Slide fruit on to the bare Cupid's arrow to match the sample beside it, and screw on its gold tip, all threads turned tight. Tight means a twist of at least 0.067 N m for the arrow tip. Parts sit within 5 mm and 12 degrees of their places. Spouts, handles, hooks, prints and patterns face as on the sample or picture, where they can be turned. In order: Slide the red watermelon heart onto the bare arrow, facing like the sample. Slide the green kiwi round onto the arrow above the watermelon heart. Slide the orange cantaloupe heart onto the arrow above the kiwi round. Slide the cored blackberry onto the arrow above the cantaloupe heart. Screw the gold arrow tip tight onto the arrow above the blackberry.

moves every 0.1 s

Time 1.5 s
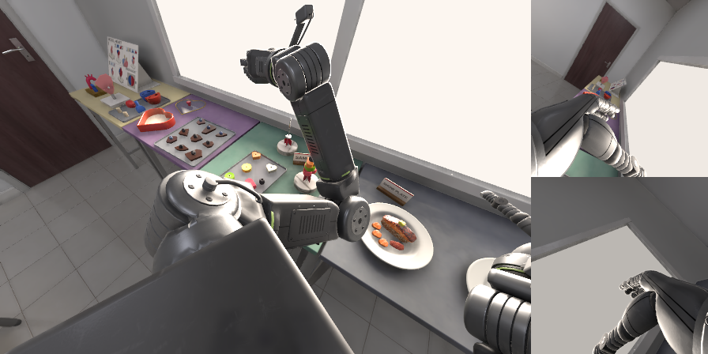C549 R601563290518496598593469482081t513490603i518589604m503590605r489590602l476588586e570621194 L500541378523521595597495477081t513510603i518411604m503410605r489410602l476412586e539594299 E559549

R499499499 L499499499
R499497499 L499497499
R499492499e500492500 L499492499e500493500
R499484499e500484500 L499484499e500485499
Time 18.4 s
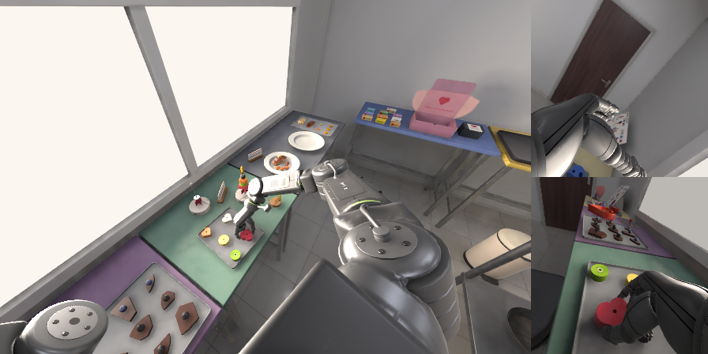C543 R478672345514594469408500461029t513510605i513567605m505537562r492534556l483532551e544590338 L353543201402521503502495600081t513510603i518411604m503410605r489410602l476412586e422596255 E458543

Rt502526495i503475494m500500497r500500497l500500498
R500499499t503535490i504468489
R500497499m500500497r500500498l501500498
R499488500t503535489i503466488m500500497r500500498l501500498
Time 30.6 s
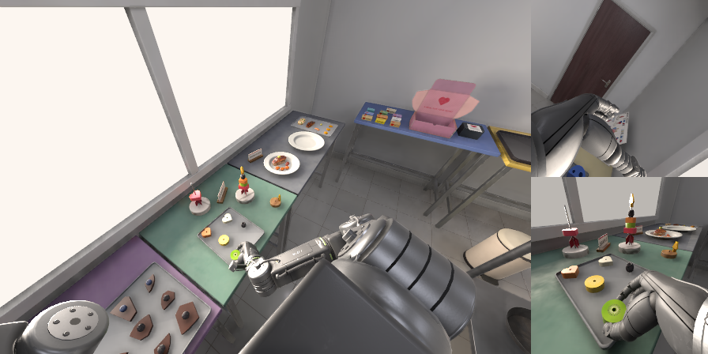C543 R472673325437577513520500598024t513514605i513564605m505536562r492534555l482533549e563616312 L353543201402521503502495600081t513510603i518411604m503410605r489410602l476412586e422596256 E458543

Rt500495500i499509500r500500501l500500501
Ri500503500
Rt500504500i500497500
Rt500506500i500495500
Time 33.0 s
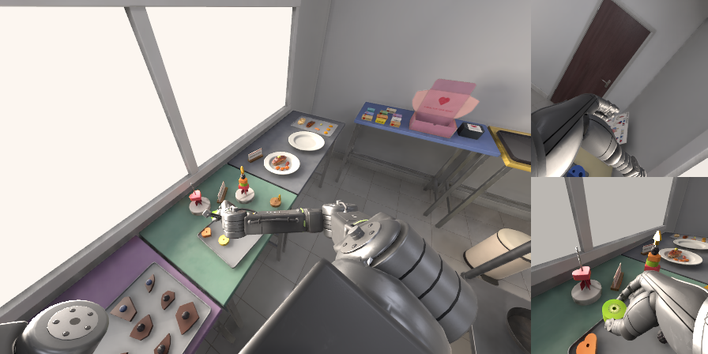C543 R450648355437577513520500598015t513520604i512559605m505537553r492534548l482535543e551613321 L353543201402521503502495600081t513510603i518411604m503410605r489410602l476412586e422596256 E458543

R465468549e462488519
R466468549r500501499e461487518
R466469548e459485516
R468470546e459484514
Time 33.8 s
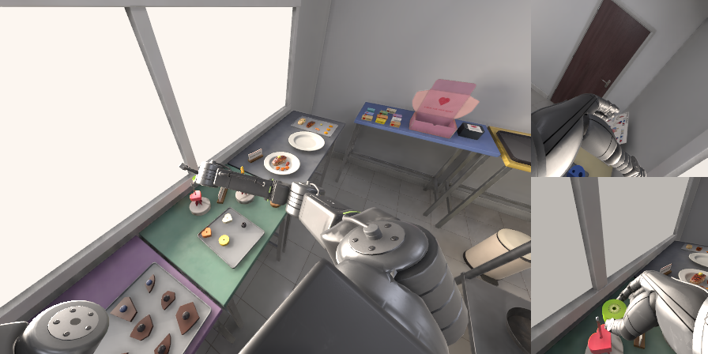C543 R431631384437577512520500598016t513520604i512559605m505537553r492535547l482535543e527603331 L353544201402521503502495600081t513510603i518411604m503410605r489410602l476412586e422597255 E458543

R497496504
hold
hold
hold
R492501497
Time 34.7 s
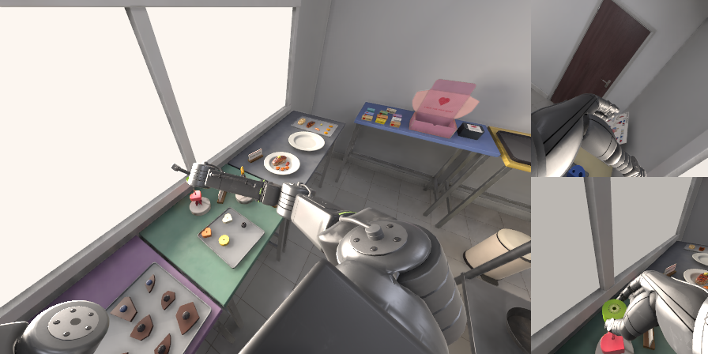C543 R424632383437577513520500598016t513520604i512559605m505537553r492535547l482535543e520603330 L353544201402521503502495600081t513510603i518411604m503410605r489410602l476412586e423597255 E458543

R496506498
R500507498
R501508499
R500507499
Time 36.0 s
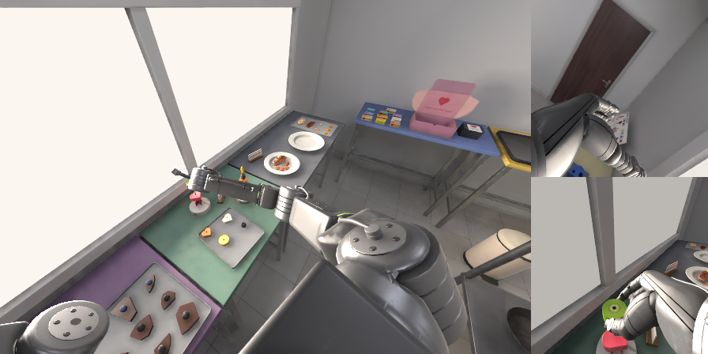C543 R423636383437576513520500598015t513520604i512559605m505537553r492535547l482535543e518604328 L353544201402521503502495600081t513510603i518411604m503410605r489410602l476412586e422597256 E458543

R500527499
R500532499e495507494
R500533499e494506494
R501532499
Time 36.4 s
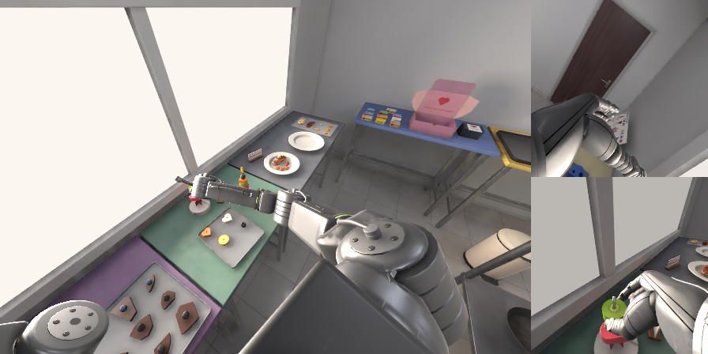C543 R423645383437576513520500598015t513520604i512559605m505537553r492535547l482535543e517606327 L353543201402521503502495600081t513510603i518411604m503410605r489410602l476412586e422596256 E458543

R501525499
R501519499
hold
R500506499
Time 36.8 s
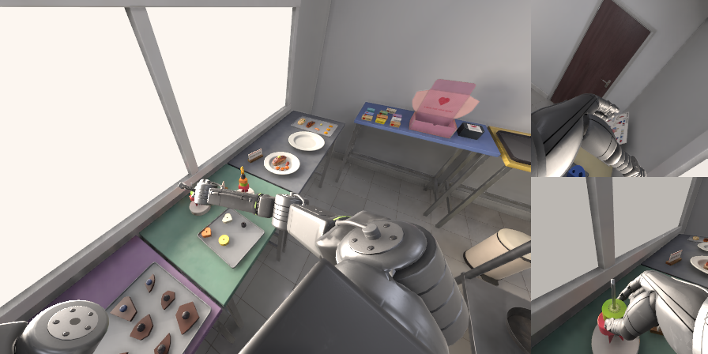C543 R423652383437576513520500598015t513520604i513559605m505537553r492535547l482535543e516608325 L353543201402521503502495600081t513510603i518411604m503410605r489410602l476412586e422596256 E458543

hold
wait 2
R500502499t500517495i502483495
R500500499t500501500i500499500
Rt500499500i500501500
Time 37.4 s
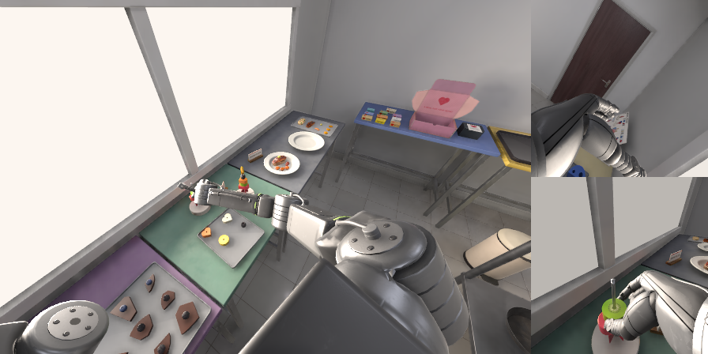C543 R423652383437576513520500598018t513519604i512561605m505537553r492535547l482535543e516608325 L353543201402521503502495600081t513510603i518411604m503410605r489410602l476412586e422596256 E458543

Rt500499500i500501500
Rt500499500i500501500
Rt500498500i500502500
R501499499t500491500i501508500m500499503r500500502l500500502
Rt499489500i500512500m500500505r500499503l500499503
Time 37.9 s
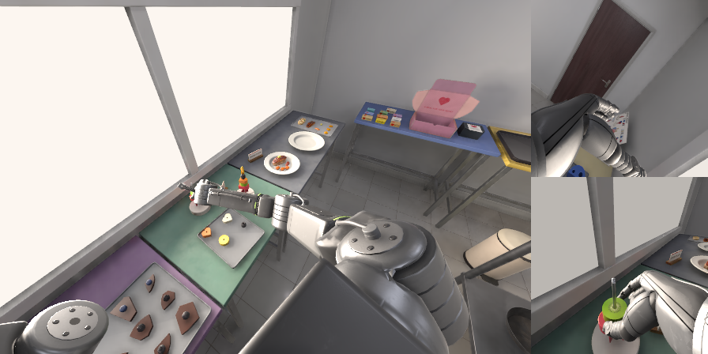C543 R423652382437577513520500598024t513514604i513565605m505537554r492535548l482535543e516608325 L353543201402521503502495600081t513510603i518411604m503410605r489410602l476412586e422596255 E458543

Rt499493500i500507500m500500505r500499506l500498505
Ri500501500m500500505
R503497499t500501500m500500504r500499504l500500502
R509491497t500501500i500498500m500500503r500500502l501500501
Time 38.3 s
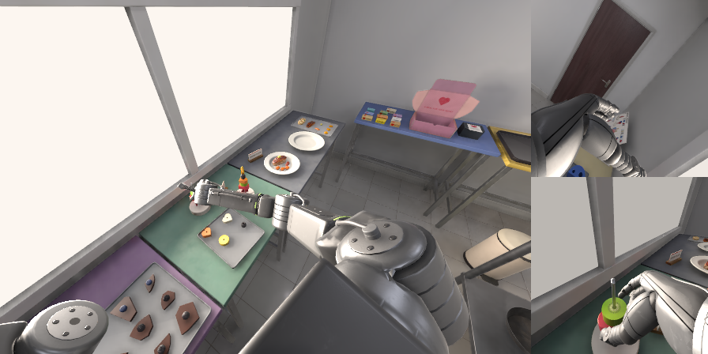C543 R424652382437577513520500598034t513507604i513572605m505537560r492534553l482533548e516608325 L353543201402521503502495600081t513510603i518411604m503410605r489410602l476412586e422596255 E458543

R516487492500499500500m500500502r500500502l501500502
R522491481500496501500
R524499469500493502500
R525509456500489503500e544510496
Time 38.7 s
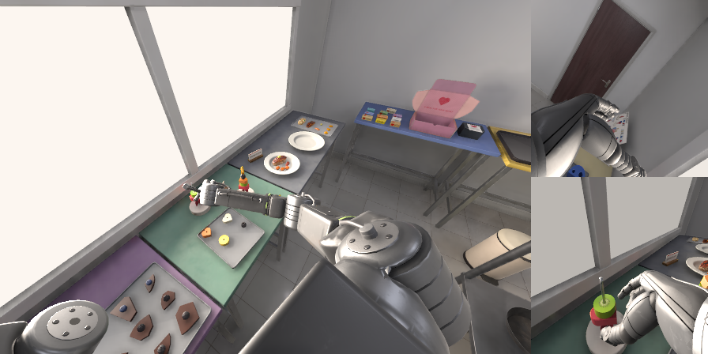C543 R429649379436576511518500598033t513508604i513570605m505537562r492534555l482533550e526610325 L353543201402521503502495600081t513510603i518411604m503410605r489410602l476412586e422596255 E458543

R526516447500487503500e546510493
R527521442500485504500e547509490
R527522442500484504500e544508487
R525521444500485504500e540506486
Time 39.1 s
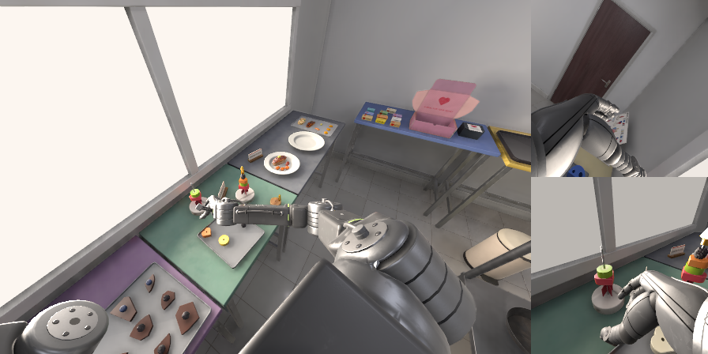C543 R439655358432573501500500600033t513508605i513570605m505537562r492534556l482533550e542613322 L353543201402521503502495600081t513510603i518411604m503410605r489410602l476412586e422596255 E458543

R522518449499487503500e533505487
R517514460499490503500e525503490
R512510473499493502500
R507505485500496501500
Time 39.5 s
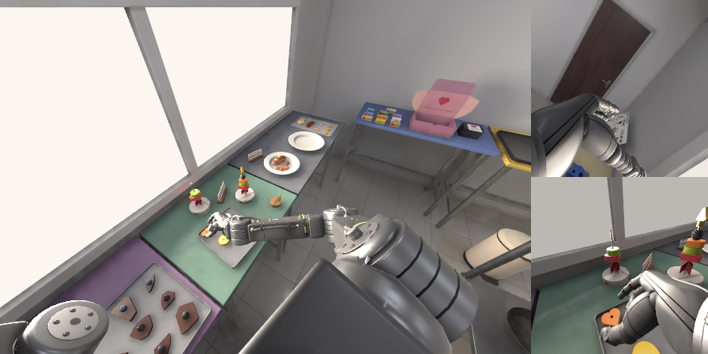C543 R444660345430571492488500599033t513508605i513570605m505537562r492534556l482533550e552615318 L353543201402521503502495600081t513510603i518411604m503410605r489410602l476412586e422597256 E458543

hold
hold
hold
R495505504500501500500t500501500i500499500
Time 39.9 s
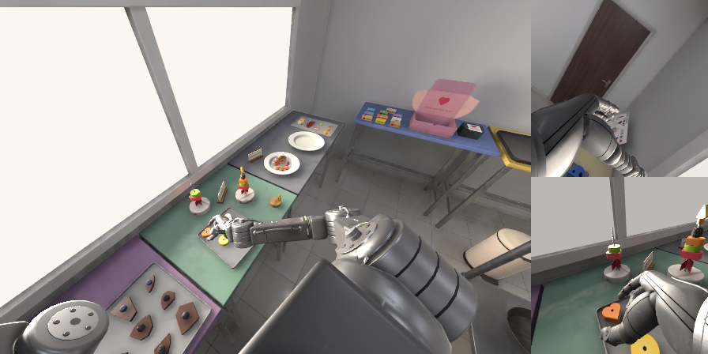C543 R446661342430571490486500599033t513508604i513570605m505537562r492534556l482533550e553615318 L353543201402521503502495600081t513510603i518411604m503410605r489410602l476412586e422597256 E458543

R491511509500503500500t500503500i500497500
R487517514500505500500t501514499i501486499m500500499r500500498l500500499
R486520515500505500500t500501500i500499500m500500501r499500500l500500501
R488520512500504500500t500499500i500502500l500500501
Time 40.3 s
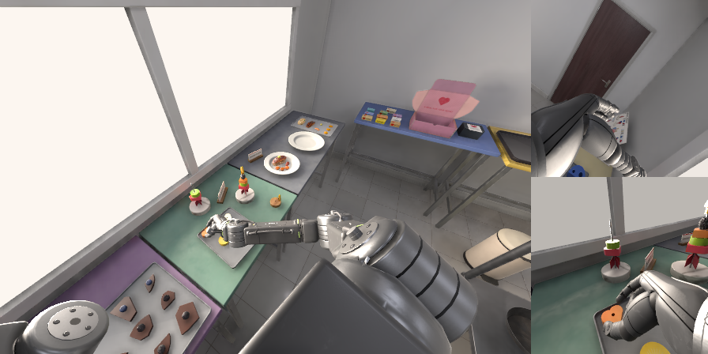C543 R441667347430571493491500600023t513515604i513564605m505537562r491534555l482533550e548618316 L353543201402521503502495600081t513510603i518411604m503410605r489410602l476412586e422596256 E458543

R492518508t499496500m500500501r500500501
R497516504
R500513501500501500500
R501509499
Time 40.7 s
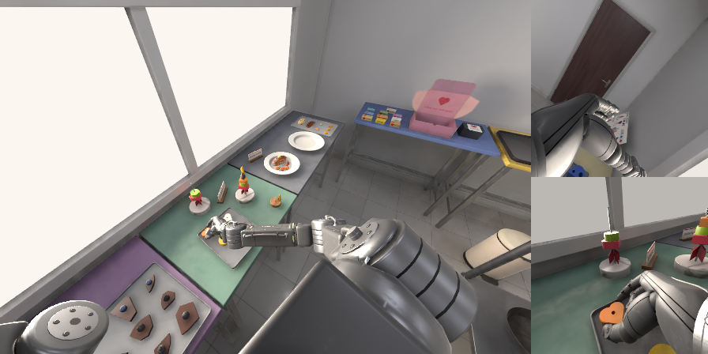C543 R440673349430571494492500600027t513512604i513567605m505537563r492534556l482533551e543620314 L353543201402521503502495600081t513510603i518411604m503410605r489410602l476412586e422596256 E458543

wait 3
Ri499500500
hold
R500500500
R499499500
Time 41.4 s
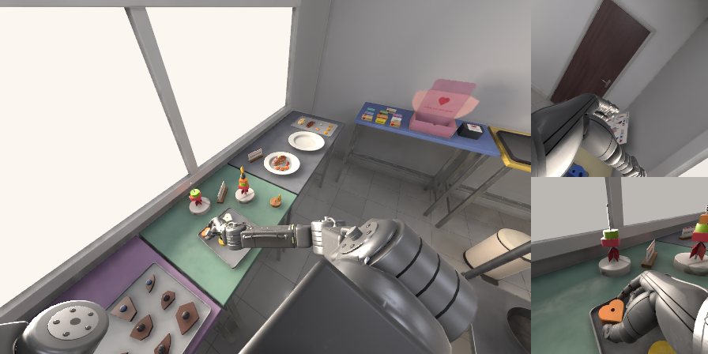C543 R440674349430571495493500600027t513512604i512566605m505537563r492534556l482533551e543621313 L353543201402521503502495600081t513510603i518411604m503410605r489410602l476412586e422597256 E458543

hold
Ri501501500
hold
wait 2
Rt500505500i500495500
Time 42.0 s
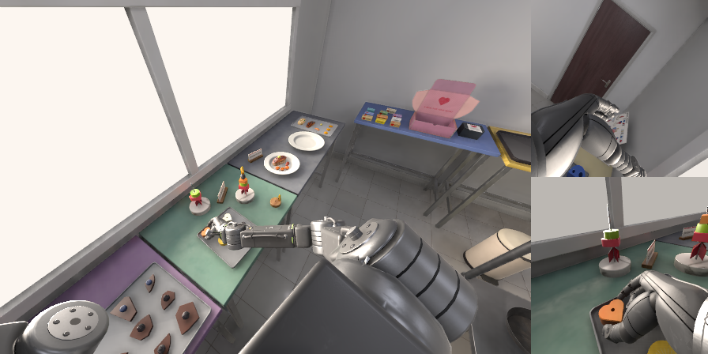C543 R439673349430571495493500600027t513512604i513566605m505537563r492534556l482533551e543621313 L353543201402521503502495600081t513510603i518411604m503410605r489410602l476412586e422597256 E458543

hold
Rt500505500i500495500
Rt500501500i500495500
Rt501511498i501489498m500500498r500500499l500500499
Rt502524494i503477493m500500497r500500497l500500498
Rt503534488i504469487
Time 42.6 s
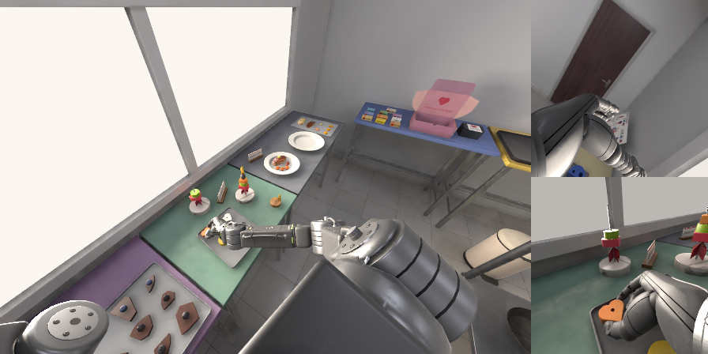C543 R439673349430571495493500600019t513517604i513560605m505537561r492534554l482533550e543621313 L353543201402521503502495600081t513510603i518411604m503410605r489410602l476412586e422597256 E458543

Rt503532488m500500497l501500498
R501494500t504533487i504468486r500500498l501500498
R501485500i502468486m500500497r500500498e503493508
R500475502r500500498l500500498e505489513
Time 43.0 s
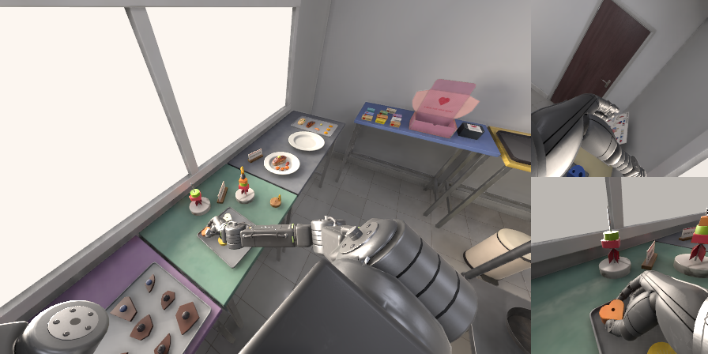C543 R440672349430571495493500600016t512519604i513560605m505537558r492534552l483533547e543620314 L353543201402521503502495600081t513510603i518411604m503410605r489410602l476412586e422597256 E458543

R499467504
R498460509m500500497r500500498l500500498
R497452514500499500500
R496447519r500500498l500501498e501476525
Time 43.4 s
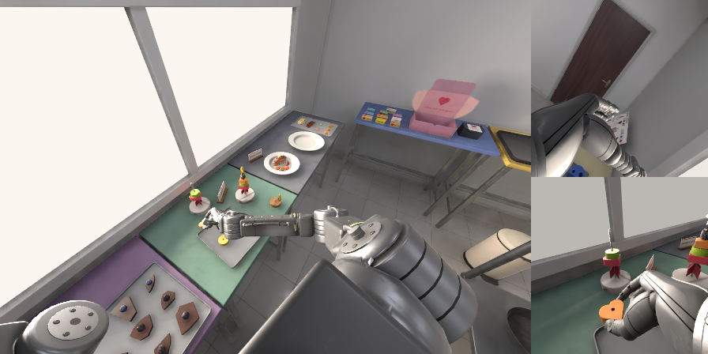C543 R439659352430571495493500600016t512520604i513560605m505537555r492534550l482533545e545615320 L353543201402521503502495600081t513510603i518411604m503410605r489410602l476412586e422596256 E458543

R495443521500498500500m500501498r500501498e500473526
R494447526e496473525
R492454534e492474522
R490466544501499500500e486476520
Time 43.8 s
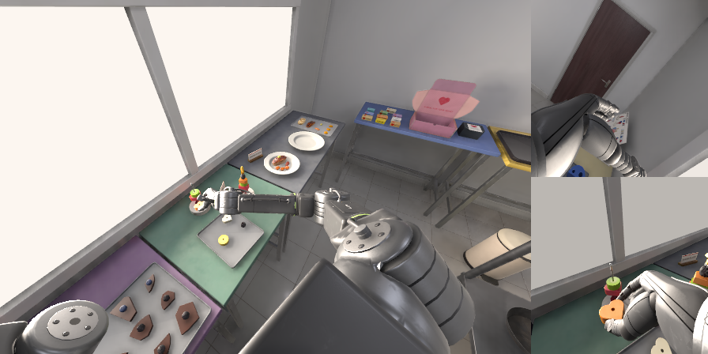C543 R437641361430571493491500600017t512520604i513560605m505538553r492535548l482534544e544606328 L353543201402521503502495600081t513510603i518411604m503410605r489410602l476412586e422596256 E458543

R488477552r499501499l500501499
R488484554500499501500
R489485551500499501500
R491484542
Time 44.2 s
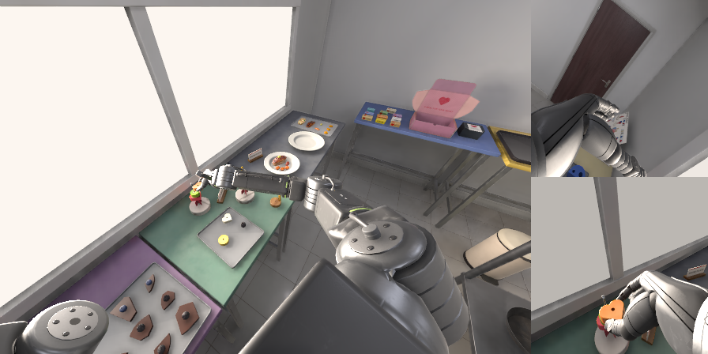C543 R433634379430571492489501599017t512520604i513560605m505538553r491535547l482535543e538599334 L353543201402521503502495600081t513510603i518411604m503410605r489410602l476412586e422596255 E458543

R494486530
R496490517
R498495507
hold
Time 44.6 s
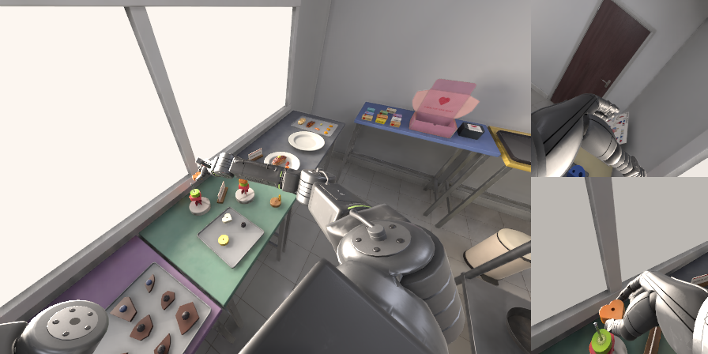C543 R431630387429570492489500599017t512520604i513560605m505538553r491535547l482535543e533595336 L353543201402521503502495600081t513510603i518411604m503410605r489410602l476412586e422596255 E458543

hold
R501499499
hold
R497500497500499500500
R489501492500498500500
R483502488500497500500
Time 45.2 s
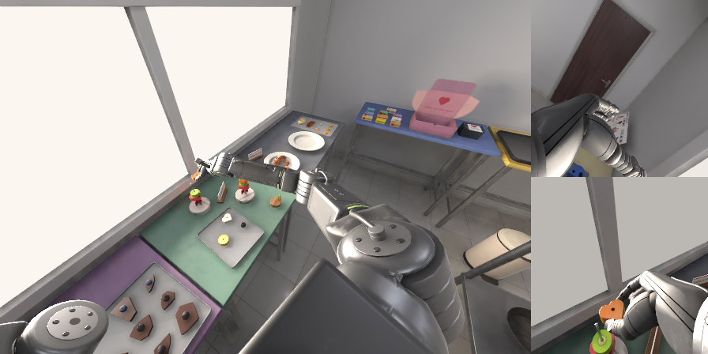C543 R429631387430570492488500599017t512520604i513560605m505538553r491535547l482535543e532596336 L353543201402521503502495600081t513510603i518411604m503410605r489410602l476412586e422596255 E458543

R481502487500497500500
R485503490
R491504493
R497506496
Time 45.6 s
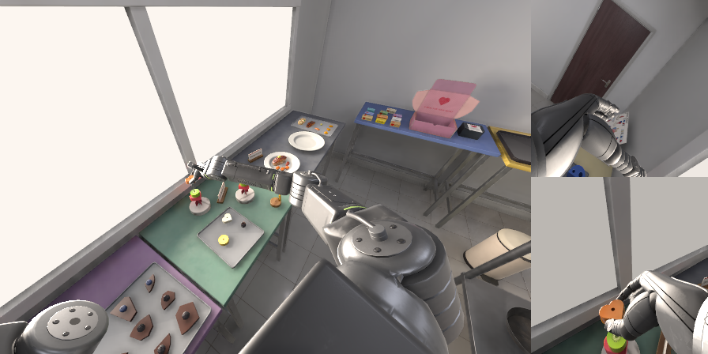C543 R424632384430571490486500599017t512520604i513560605m505538553r491535547l482535543e528597335 L353543201402521503502495600081t513510603i518411604m503410605r489410602l476412586e422596255 E458543

R500507498
R500508499
R500508499e496499500
R500507499e497499500
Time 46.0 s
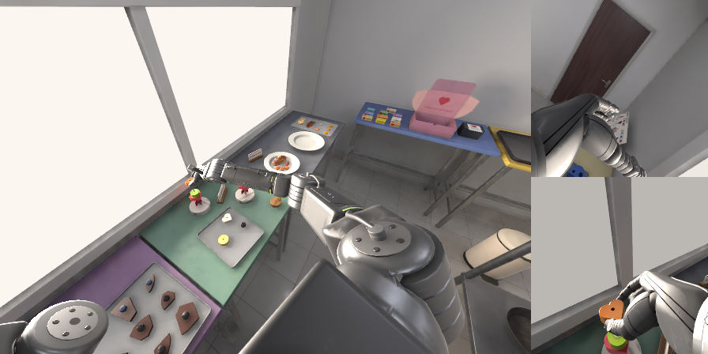C543 R423635383430570490486500599017t513519604i513559605m505538553r491535547l482535543e527598334 L353543201402521503502495600081t513510603i518411604m503410605r489410602l476412586e422596255 E458543

hold
hold
hold
hold
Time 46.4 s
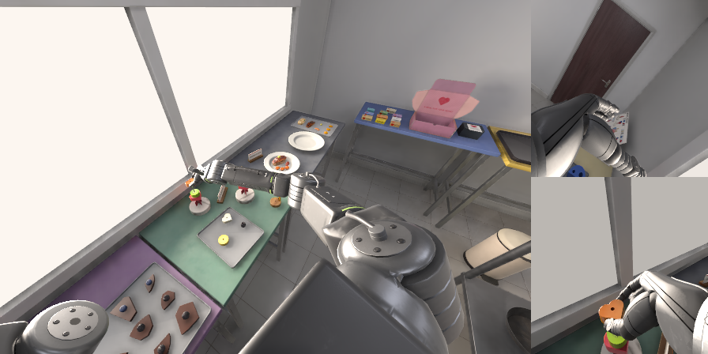C543 R423636384430570490486500599017t514519604i513559605m505538553r491535547l482535543e527598334 L353543201402521503502495600081t513510603i518411604m503410605r489410602l476412586e422596256 E458543

R500510499
R501519499
R501528499
R500530499
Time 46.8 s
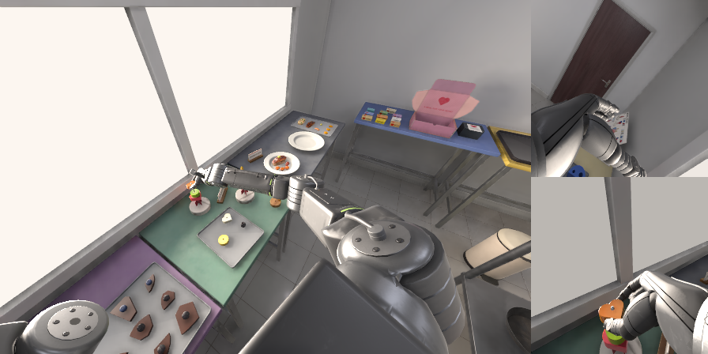C543 R424640384430570490486500599017t515519604i513559605m505538553r491535547l482535543e526599333 L353543201402521503502495600081t513510603i518411604m503410605r489410602l476412586e422596256 E458543

R500526499
R500520499
hold
R500506499
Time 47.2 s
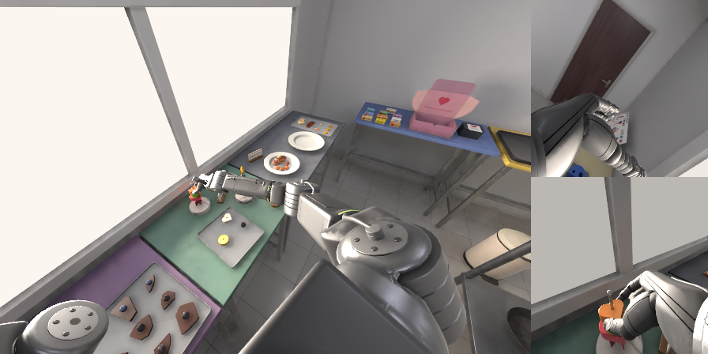C543 R424648384430570490486500599017t515519604i513559605m505538553r491535547l482535543e524602331 L353543201402521503502495600081t513510603i518411604m503410605r489410602l476412586e422596256 E458543

hold
hold
R500502499500496499500
R500502500500493499500t500532487r500501500
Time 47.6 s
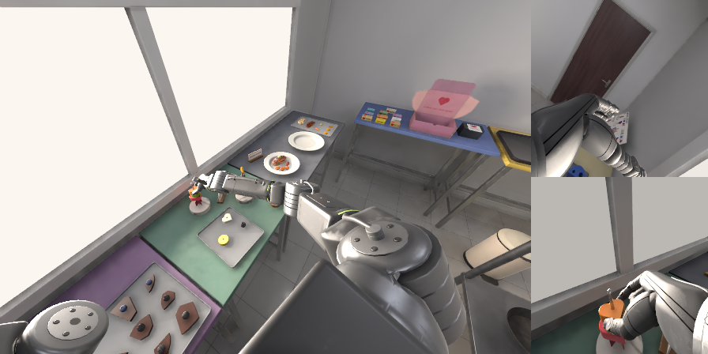C543 R423648384430570488483500599016t515520604i513559605m505538553r491535547l482535543e524602332 L353543201402521503502495600081t513510603i518411604m503410605r489410602l476412586e422596256 E458543

R500502500500491500500
R500502500500491500500
R500502500
hold
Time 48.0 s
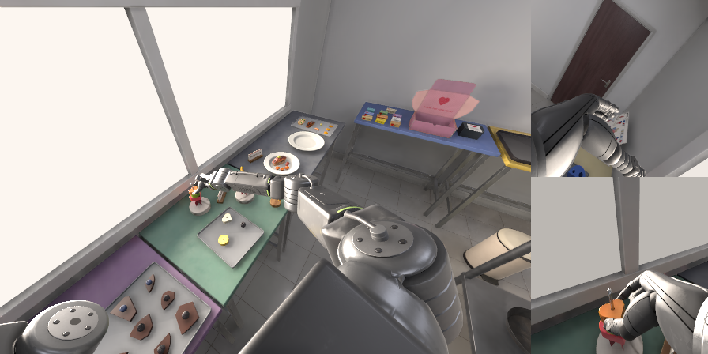C543 R423648384431570482475500597016t514519604i513559605m505538553r491536547l482535543e523598334 L353543201402521503502495600081t513510603i518411604m503410605r489410602l476412586e422596256 E458543

hold
R501502499500499499500
hold
hold
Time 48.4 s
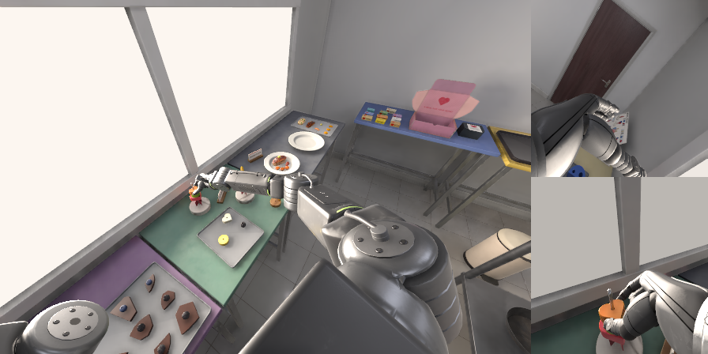C543 R423648384432570481474500596016t514519604i513559605m505538553r491536547l482535543e523598334 L353543201402521503502495600081t513510603i518411604m503410605r489410602l476412586e422596256 E458543

hold
R501501499t499525492i503476492
R500500499t499509498i501491498
Rt500499500i500501500
Rt500499500
Rt500499500i500501500
Rt500499500i500502500
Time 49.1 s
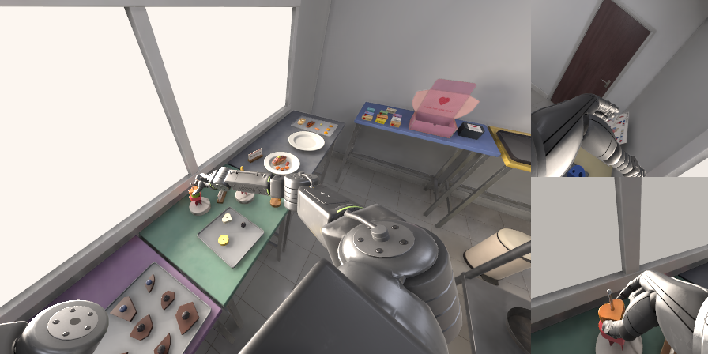C543 R423648384432571481474500596021t515516605i513562605m505538553r491536547l482535543e523597334 L353543201402521503502495600081t513510603i518411604m503410605r489410602l476412586e422596255 E458543

Rt499495499i500505500m500500501r500499501l500500501
R501499499t499490499i500511500m500499505r500500503l501498502
Rt498492500i500508500m500498506r500499503l500498504
Rt499497500i500503500m500499506r500498504l500499503
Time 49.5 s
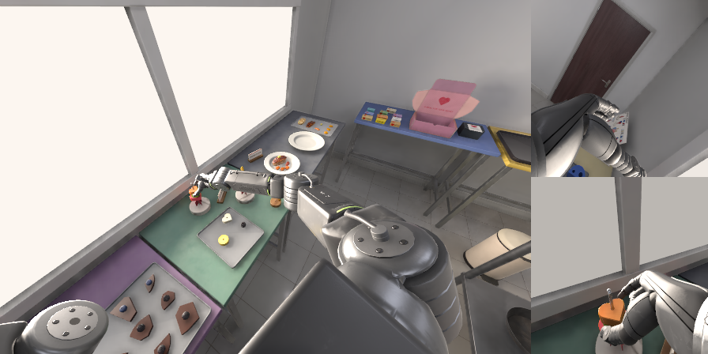C543 R424648384432571481474500596033t514508604i513571605m505536557r491535550l482533545e523597334 L353543201402521503502495600081t513510603i518411604m503410605r489410602l476412586e422596255 E458543

R504495499i500499500m500500505r500498503
R511489501r500499503l501500501
R520487498500501500500l501500501
R528491493500503500500r500500502l500500501
